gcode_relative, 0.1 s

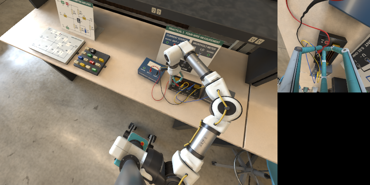R 624 -43 91, 5 -35 -93, 98 -14 11, 4, tips 0 -12 198, 3 4 197, -6 5 198. Base. Camera 161 24 850, 31 18 -93, 48 -88 0

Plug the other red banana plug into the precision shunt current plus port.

G91 G1 X0.0 Y-0.6 Z4.2 A2.1 B-6.2 C-3.7 S0.3
